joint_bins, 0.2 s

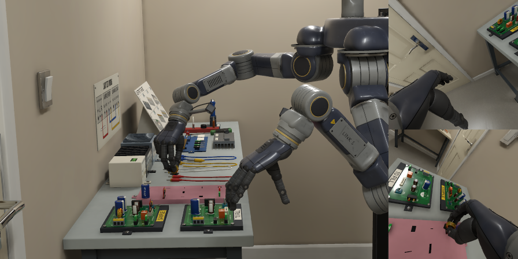R joints 53 88 -104 89 104 -40 -26, 529 -165 906, 1 3 -100, 60 80 3, 8, tips 15 35 124, 24 57 125, 7 57 125, -10 43 56, -22 42 51. L joints 83 38 -43 110 47 -98 -15, 401 430 956, 0 0 -100, -100 0 0, 96, tips 15 12 123, 21 -106 124, 4 -106 125, -13 -107 122, -28 -104 102. Torso joints 572. Base. Camera 692 1740 1339, -12 -98 -17, -99 13 -3

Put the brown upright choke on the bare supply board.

114 142 111 147 79 154 220 0 128 128 128 128 128 128 128 128 128 128 128 128 128 128 128 128 127 128 128 127 129 127 255 128 128 128 128 128 128 128 128 128 128 128 128 128 128 128 129 128 128 128
